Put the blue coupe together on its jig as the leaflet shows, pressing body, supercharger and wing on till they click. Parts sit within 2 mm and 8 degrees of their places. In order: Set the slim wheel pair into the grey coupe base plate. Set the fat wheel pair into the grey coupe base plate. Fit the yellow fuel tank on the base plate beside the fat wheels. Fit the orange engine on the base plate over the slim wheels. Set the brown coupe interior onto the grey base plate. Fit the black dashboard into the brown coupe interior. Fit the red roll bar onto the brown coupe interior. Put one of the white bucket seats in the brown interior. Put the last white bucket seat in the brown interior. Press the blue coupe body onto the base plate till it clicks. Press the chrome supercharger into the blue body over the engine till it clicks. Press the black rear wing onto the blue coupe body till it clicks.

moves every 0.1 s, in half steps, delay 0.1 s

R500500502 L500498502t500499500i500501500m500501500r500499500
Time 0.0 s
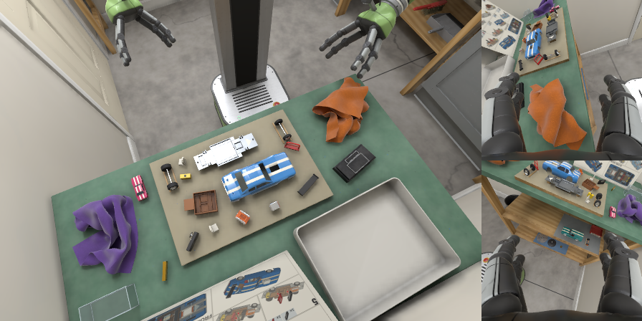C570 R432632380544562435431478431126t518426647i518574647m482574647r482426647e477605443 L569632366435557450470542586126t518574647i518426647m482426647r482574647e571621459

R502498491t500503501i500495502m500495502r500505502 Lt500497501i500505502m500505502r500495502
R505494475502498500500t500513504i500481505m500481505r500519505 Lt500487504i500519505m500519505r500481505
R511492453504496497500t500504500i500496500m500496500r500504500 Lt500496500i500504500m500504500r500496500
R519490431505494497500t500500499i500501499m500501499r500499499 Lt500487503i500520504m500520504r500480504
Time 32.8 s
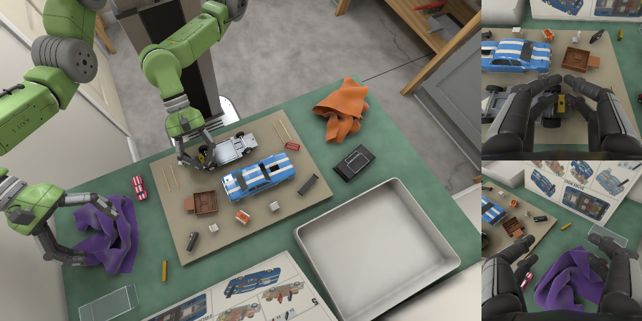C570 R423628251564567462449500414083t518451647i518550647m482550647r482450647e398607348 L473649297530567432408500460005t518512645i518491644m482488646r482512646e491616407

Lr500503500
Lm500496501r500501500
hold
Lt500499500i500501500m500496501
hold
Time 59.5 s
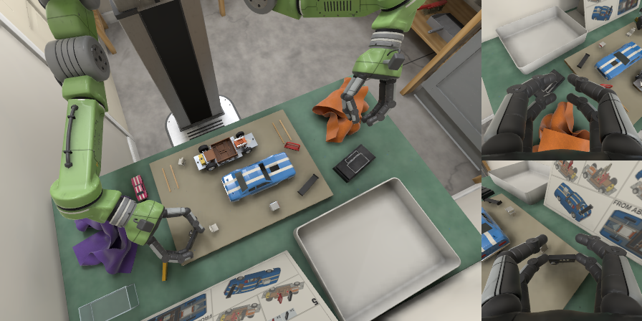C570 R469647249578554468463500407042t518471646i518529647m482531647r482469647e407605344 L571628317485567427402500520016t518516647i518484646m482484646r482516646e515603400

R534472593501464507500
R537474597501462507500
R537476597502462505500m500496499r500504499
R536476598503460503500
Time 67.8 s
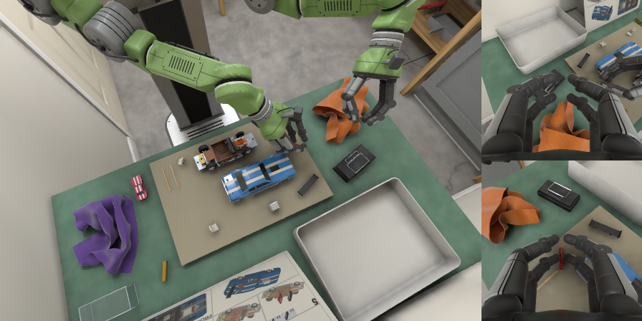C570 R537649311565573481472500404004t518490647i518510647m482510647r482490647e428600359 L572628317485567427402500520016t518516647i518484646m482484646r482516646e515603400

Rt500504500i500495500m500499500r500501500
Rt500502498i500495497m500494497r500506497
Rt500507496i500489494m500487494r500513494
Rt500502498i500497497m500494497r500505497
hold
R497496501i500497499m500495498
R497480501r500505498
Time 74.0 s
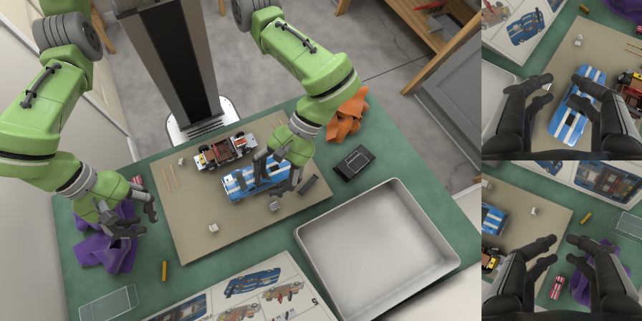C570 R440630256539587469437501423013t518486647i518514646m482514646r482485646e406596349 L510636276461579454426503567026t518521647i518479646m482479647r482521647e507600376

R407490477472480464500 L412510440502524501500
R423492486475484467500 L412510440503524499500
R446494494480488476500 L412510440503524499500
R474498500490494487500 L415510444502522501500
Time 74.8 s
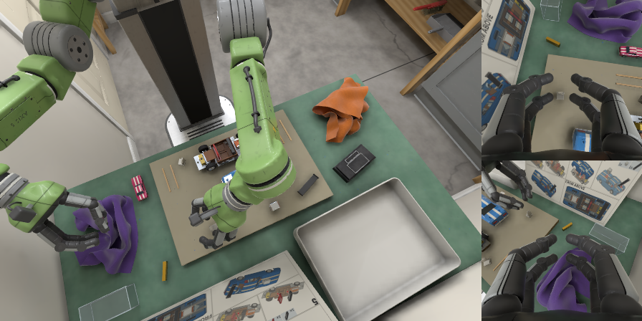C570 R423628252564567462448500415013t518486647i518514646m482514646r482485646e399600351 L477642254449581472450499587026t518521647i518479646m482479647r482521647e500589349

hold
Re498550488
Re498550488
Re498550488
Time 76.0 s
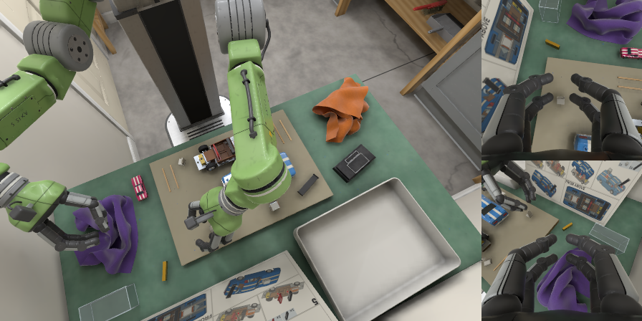C570 R424628252564567462448500415013t518486647i518514646m482514646r482485646e399600351 L476642253449581471450500587026t518521647i518479646m482479647r482521647e500589348

Re500548491
hold
hold
L501518503500502500500
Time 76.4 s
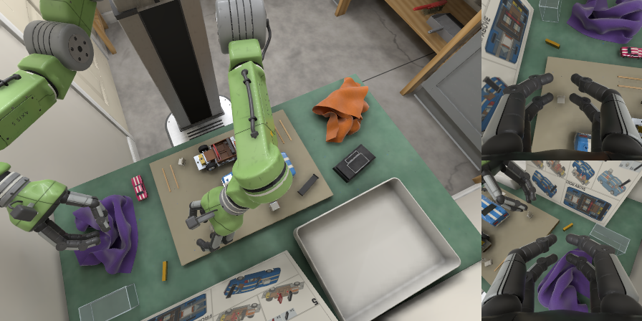C570 R424628252564567462448500415013t518486647i518514646m482514646r482485646e399600351 L477642253449581471450500587026t518521647i518479646m482479647r482521647e500589349

L501536503500504500500
L502544505
L503536503
L501522503
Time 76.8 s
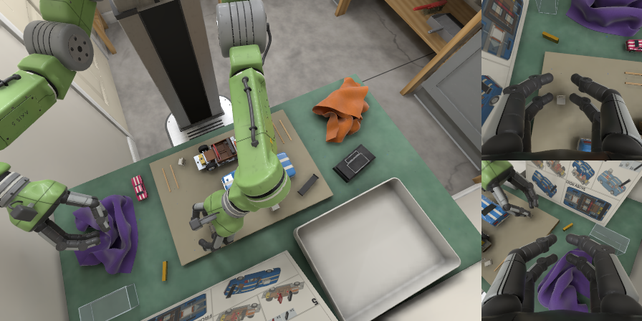C570 R424628252564567462448500415013t518486647i518514646m482514646r482485646e399600351 L477650254449581472452499588026t518521647i518479646m482479647r482521647e501590348

L501506503
hold
Lt500497500i500503500m500503500r500497500
Lt500495500i500505500m500505500r500495500
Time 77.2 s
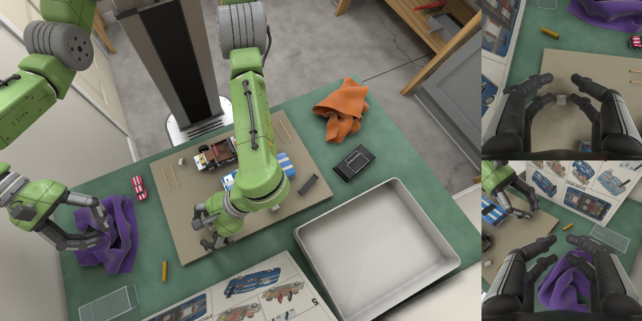C570 R424628252564567462448500415013t518486647i518514646m482514646r482485646e399600351 L477652253449581472452500588026t518521647i518479646m482479647r482521647e501591347

Lt500495500m500505500
Lt500499500i500501500m500502500r500499500
Lt500495498i500507498m500507498r500493498
Lt500498500i500502500m500502500r500498500
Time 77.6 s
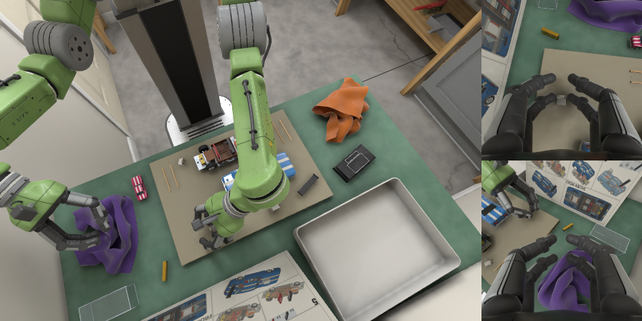C570 R424628252564567462448500415013t518486647i518514646m482514646r482485646e399600351 L477652253449581472452500588017t518517647i518483646m482483647r482517646e501591347

Lt500497499i500505499m500505499r500495499
Lt500494498i500508497m500511496r500490496
Lt500501501i500499501m500501500r500499500
hold
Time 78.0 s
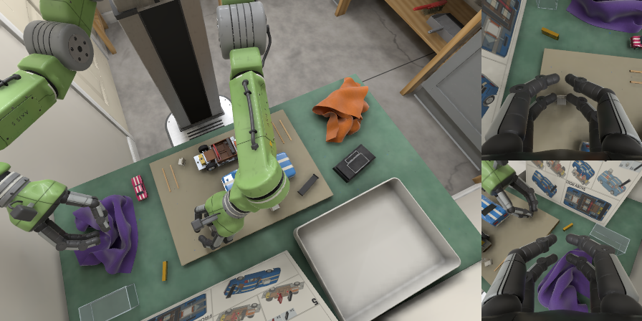C570 R424628252564567462448500415013t518486647i518514646m482514646r482485646e399600351 L477652253449581472452500588004t518511645i518491644m482485646r482515646e501591347

hold
hold
L499480506r500498500
L500464515i500499500
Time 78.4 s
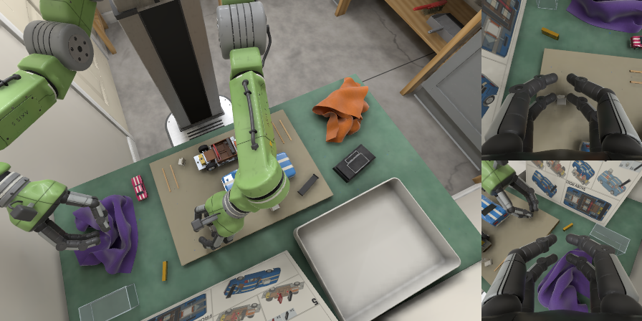C570 R424628252564567462448500415013t518486647i518514646m482514646r482485646e399600351 L477652254449581472452500588013t518515647i518486647m482484647r482516647e501591347

L503460543501502503500
L507464570503504503500m500502500
L508464586506504502500m500502499r500497499
L510466594507504503500
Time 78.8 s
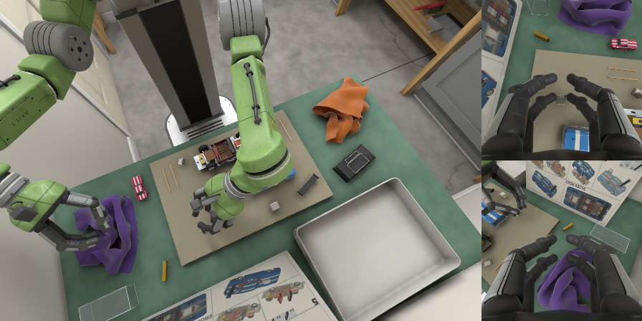C570 R424628252564567462448501415013t518486647i518514646m482514646r482485646e399600351 L477643264448581473453499588013t518515647i518485647m482484647r482516647e500593356

L509466595507506503500m500503499
L507468595507506505500r500497499
L508468593507506505500
L508468593509506504500e499500558
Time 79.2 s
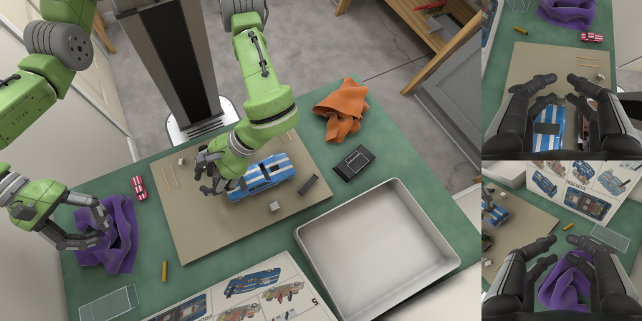C570 R424628252564567462448501415013t518486647i518514646m482514646r482485646e399600351 L479636284445580477455495589013t518515647i518485647m482484647r482516647e500596372

L508472593509506504500m500503499e498508556
Re501500498 L509484591507506503500e499520554
Re501498498 L507514575507506503500e496526544
L505542554m500504499r500496499
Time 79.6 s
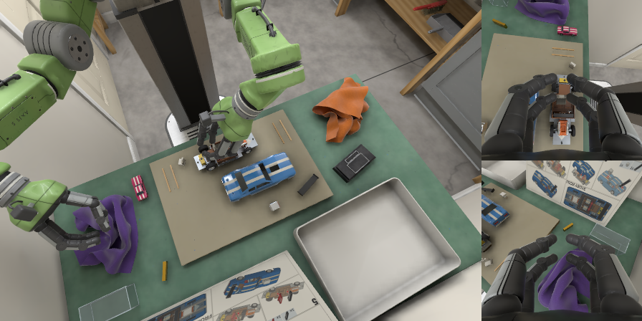C570 R424628252564567462448501415013t518486647i518514646m482514646r482485646e399600351 L480631303443580482458491590014t518515647i518485647m482484647r482516647e499598386

L503550529504504502500r500496498
L502544512
L501526503
L499508502
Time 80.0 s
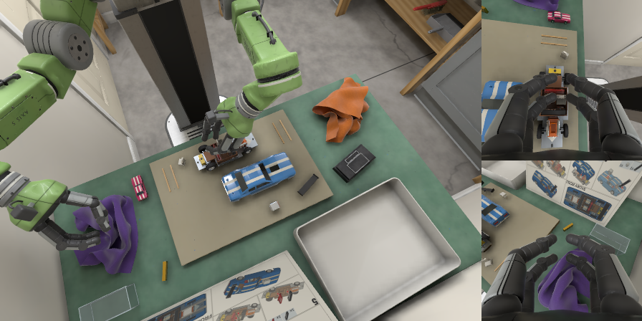C570 R424628252563567462448500415013t518486647i518514646m482514646r482485646e399600351 L481641308442580485460488591014t518515647i518485647m482484647r482515646e499603392

hold
hold
Lm500505498
Lr500496499
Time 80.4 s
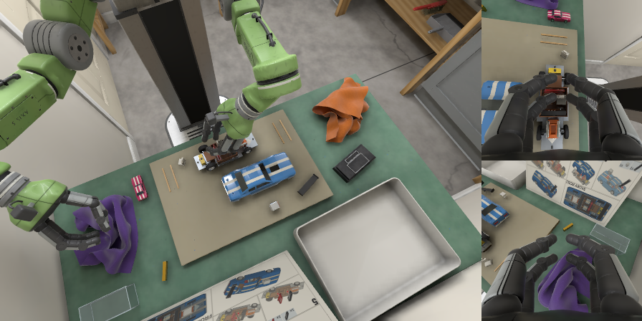C570 R424627252564567462448500415013t518486647i518514646m482514646r482485646e399600351 L481641308442580485460488591014t518515647i518485647m482484647r482515646e499603392

hold
hold
hold
Re501488503 L501510503e499494502
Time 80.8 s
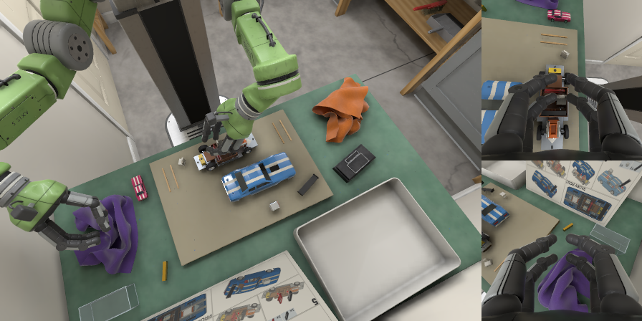C570 R424628252563567462448500415013t518486647i518514646m482514646r482485646e399600351 L481641308442580485460488591014t518515647i518485647m482485646r482516647e499603392

Re501486503 L501522503499498502500r500495499e501502503
L501524503
L501520503
hold
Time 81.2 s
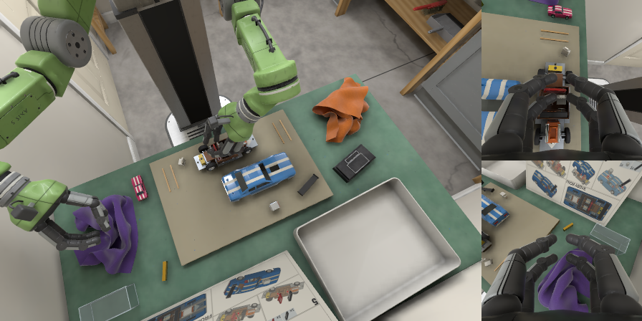C570 R424628252563567462448500415013t518486647i518514646m482514646r482485646e399598351 L481646308441580485459488591014t518515647i518485647m482485646r482516647e499604392

hold
L499498502
hold
Lr500494498
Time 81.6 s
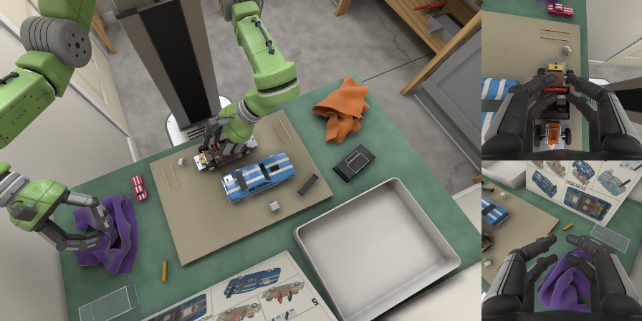C570 R424628252563567462448500415013t518486647i518514646m482514646r482485646e399598351 L481646308442580484459488591014t518515647i518485647m482485646r482516647e498605392

hold
hold
Lm500505499
hold
L499500502
